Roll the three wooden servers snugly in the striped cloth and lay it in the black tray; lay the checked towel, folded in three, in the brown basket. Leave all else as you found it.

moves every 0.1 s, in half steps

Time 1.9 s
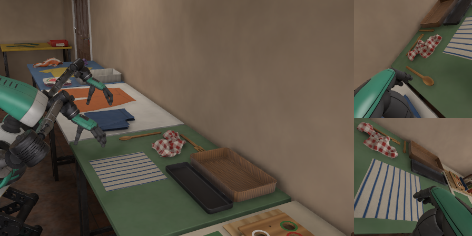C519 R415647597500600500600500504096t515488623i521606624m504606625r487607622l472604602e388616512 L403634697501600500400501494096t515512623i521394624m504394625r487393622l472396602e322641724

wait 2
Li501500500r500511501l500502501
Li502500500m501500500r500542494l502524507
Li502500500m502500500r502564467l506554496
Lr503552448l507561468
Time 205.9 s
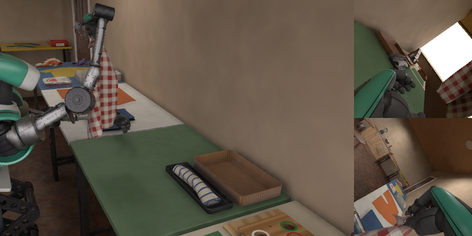C519 R418538627498577563437449559000t515539625i524550626m504550625r487547622l472549610e419587554 L431651668476492403403500524054t515488625i521419625m504418625r487418622l472416609e341654691

R500494500
hold
hold
hold
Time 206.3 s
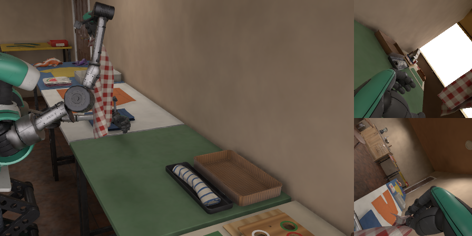C519 R418538627498577564437449559000t515539625i524550626m504550625r487547622l472549610e419586554 L431651668476491403403500524054t515488625i521419625m504418625r487418622l472416609e341655690

hold
hold
hold
hold
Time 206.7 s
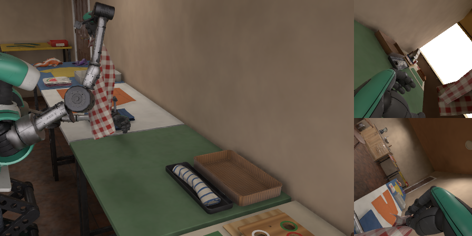C519 R418538627498577564437449559000t515539625i524550626m504550625r487547622l472549610e419586554 L431651668476491403403500524054t515488625i521419625m504418625r487418622l472416609e341655690

hold
hold
hold
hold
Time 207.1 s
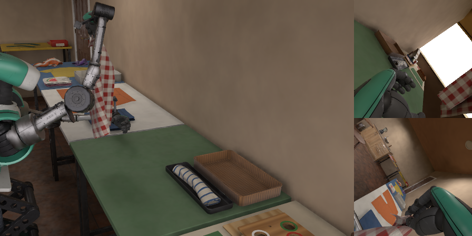C519 R418538627498577564437449559000t515539625i524550626m504550625r487547622l472549610e419587554 L431651668476491403403500524054t515488625i521419625m504418625r487418622l472416609e341655690

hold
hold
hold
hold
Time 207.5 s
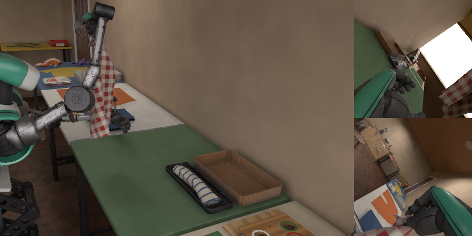C519 R418538627498577564437449559000t515539625i524550626m504550625r487547622l472549610e419587554 L431651668476491403403500524054t515488625i521419625m504418625r487418622l472416609e341655690

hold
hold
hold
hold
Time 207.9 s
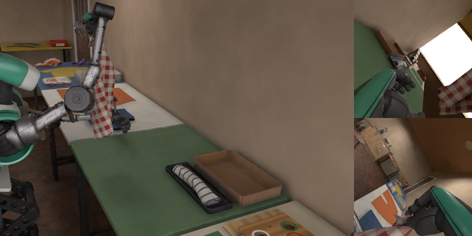C519 R418538627498577564437449559000t515539625i524550626m504550625r487547622l472549610e419587554 L431651668476491403403500524054t515488625i521419625m504418625r487418622l472416609e341655690

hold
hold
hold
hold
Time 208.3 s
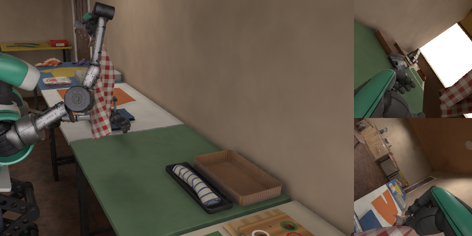C519 R418538627498577564437449559000t515539625i524550626m504550625r487547622l472549610e419587554 L431651668476491403403500524054t515488625i521419625m504418625r487418622l472416609e341655690

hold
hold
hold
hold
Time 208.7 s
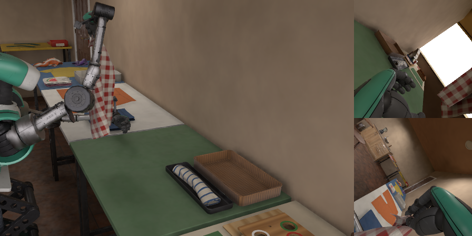C519 R418538627498577564437449559000t515539625i524550626m504550625r487547622l472549610e419587554 L431651668476491403403500524054t515488625i521419625m504418625r487418622l472416609e341655690

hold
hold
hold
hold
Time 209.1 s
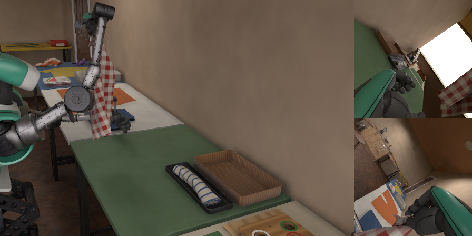C519 R418538627498577564437449559000t515539625i524550626m504550625r487547622l472549610e419587554 L431651668476491403403500524054t515488625i521419625m504418625r487418622l472416609e341655690

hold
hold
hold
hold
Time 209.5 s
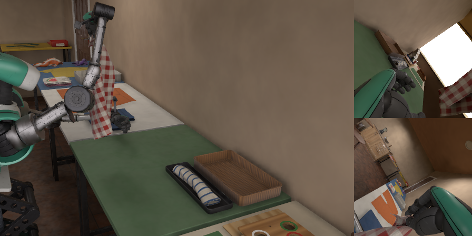C519 R418538627498577564437449559000t515539625i524550626m504550625r487547622l472549610e419587554 L431651668476491403403500524054t515488625i521419625m504418625r487418622l472416609e341655690

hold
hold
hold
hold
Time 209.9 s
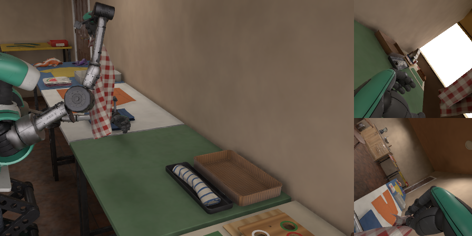C519 R418538627498577564437449559000t515539625i524550626m504550625r487547622l472549610e419587554 L431651668476491403403500524054t515488625i521419625m504418625r487418622l472416609e341655690

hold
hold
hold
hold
